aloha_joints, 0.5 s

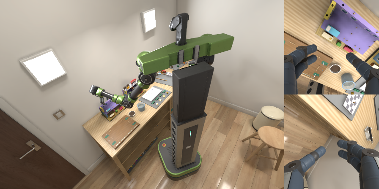R joints 25 12 93 -6 -110 -9, 549 -443 972, 51 -24 -82, 81 -20 56, 24, tips 0 -21 145, 12 20 147, -12 20 147. L joints 58 31 86 43 -109 109, 427 655 1091, 0 0 -100, 86 -51 0, 58, tips 0 38 145, 12 -37 147, -12 -37 147. Torso joints 759. Base. Camera -696 417 2005, 75 -11 -65, -28 -95 -16
[1.014, 0.533, 1.504, 0.746, -1.907, 1.894, 0.46, 0.000, 0.038, 0.145, 0.012, -0.037, 0.147, -0.012, -0.037, 0.147, 0.431, 0.209, 1.617, -0.103, -1.919, -0.157, 0.19, 0.000, -0.021, 0.145, 0.012, 0.020, 0.147, -0.012, 0.020, 0.147, 0.759, 0.000, 0.000, 0.000]

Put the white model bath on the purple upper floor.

[1.015, 0.527, 1.515, 0.747, -1.911, 1.896, 0.47, 0.000, 0.038, 0.145, 0.012, -0.037, 0.147, -0.012, -0.038, 0.146, 0.435, 0.206, 1.623, -0.102, -1.921, -0.161, 0.19, 0.000, -0.021, 0.145, 0.012, 0.020, 0.147, -0.012, 0.020, 0.147, 0.759, 0.072, -0.090, -0.196]
